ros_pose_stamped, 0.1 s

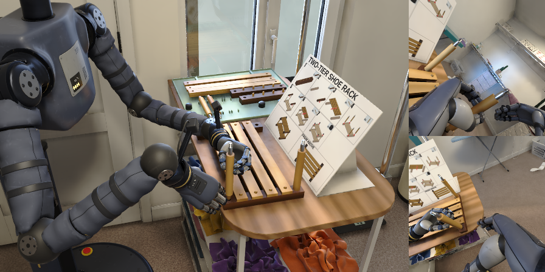R 481 -202 164, -19 73 -65, 89 -15 -43, 96, tips 15 -12 123, 21 106 124, 4 106 125, -13 107 122, -28 104 102. L 548 -87 133, -16 -99 1, -99 16 1, 16, tips 14 -28 124, 23 -60 125, 5 -60 125, -10 -43 56, -22 -42 51. Base. Camera 587 -968 806, -10 83 -55, 99 12 -1
right_pose: {position: {x: 0.4811, y: -0.2024, z: 0.1639}, orientation: {x: -0.745, y: -0.521, z: -0.144, w: 0.391}}
right_gripper: {position: 0.0960}
right_thumb: {thumb_x: 0.0150, thumb_y: -0.0121, thumb_z: 0.1231}
right_index: {index_x: 0.0211, index_y: 0.1057, index_z: 0.1242}
right_middle: {middle_x: 0.0040, middle_y: 0.1063, middle_z: 0.1253}
right_ring: {ring_x: -0.0125, ring_y: 0.1067, ring_z: 0.1216}
right_little: {little_x: -0.0281, little_y: 0.1044, little_z: 0.1022}
left_pose: {position: {x: 0.5483, y: -0.0868, z: 0.1329}, orientation: {x: 0.460, y: -0.533, z: 0.459, w: 0.542}}
left_gripper: {position: 0.0164}
left_thumb: {thumb_x: 0.0138, thumb_y: -0.0284, thumb_z: 0.1241}
left_index: {index_x: 0.0231, index_y: -0.0597, index_z: 0.1252}
left_middle: {middle_x: 0.0054, middle_y: -0.0598, middle_z: 0.1254}
left_ring: {ring_x: -0.0102, ring_y: -0.0431, ring_z: 0.0562}
left_little: {little_x: -0.0219, little_y: -0.0419, little_z: 0.0505}
base: {forward: 0.0000, left: 0.0000, turn_left: 0.000}

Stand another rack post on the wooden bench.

right_pose: {position: {x: 0.4810, y: -0.2024, z: 0.1640}, orientation: {x: -0.745, y: -0.521, z: -0.144, w: 0.391}}
right_thumb: {thumb_x: 0.0149, thumb_y: -0.0120, thumb_z: 0.1231}
left_pose: {position: {x: 0.5486, y: -0.0870, z: 0.1266}, orientation: {x: 0.460, y: -0.533, z: 0.458, w: 0.542}}
left_gripper: {position: 0.0017}
left_thumb: {thumb_x: 0.0156, thumb_y: -0.0475, thumb_z: 0.1182}
left_index: {index_x: 0.0219, index_y: -0.0508, index_z: 0.1220}
left_middle: {middle_x: 0.0054, middle_y: -0.0496, middle_z: 0.1209}
left_ring: {ring_x: -0.0105, ring_y: -0.0425, ring_z: 0.0559}
left_little: {little_x: -0.0213, little_y: -0.0414, little_z: 0.0513}
base: {forward: -0.0003, left: 0.0000, turn_left: 0.000}
